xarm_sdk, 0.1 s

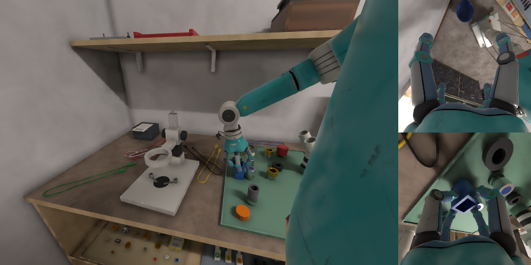R 289 -535 57, -23 -12 -97, -87 -42 26, 28, tips 0 -20 123, 24 0 123, 0 22 123, -25 0 123. L 373 303 546, -5 0 -100, 28 -96 -2, 126, tips 0 73 123, 73 0 123, 0 -73 123, -73 0 123. Base. Head -53 24. Camera 132 -73 402, 55 -73 -41, -80 -61 0
right.set_servo_cartesian([289.2, -534.7, 57.4, 165.0, -0.2, -63.9])
right.set_gripper_position(192)
right.move_thumb(0.0, -20.3, 123.0)
right.move_index(23.6, 0.0, 122.6)
right.move_middle(0.0, 21.5, 122.6)
right.move_ring(-25.1, 0.0, 123.0)
left.set_servo_cartesian([373.4, 302.6, 545.7, -179.0, 2.5, 16.0])
left.set_gripper_position(850)
left.move_thumb(0.0, 72.7, 123.1)
left.move_index(72.8, 0.0, 123.1)
left.move_middle(0.0, -72.8, 123.1)
left.move_ring(-72.8, 0.0, 123.1)
base.move(0.0, 0.0, 0.0)
head.move(-52.7, 24.1)

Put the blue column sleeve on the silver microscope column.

right.set_servo_cartesian([289.5, -534.7, 58.3, 165.0, -0.2, -63.9])
right.set_gripper_position(85)
right.move_thumb(0.0, -6.8, 116.2)
right.move_index(3.9, 0.0, 114.0)
right.move_middle(0.0, 4.1, 113.8)
right.move_ring(-5.5, 0.0, 114.2)
base.move(0.1, -0.1, 0.0)
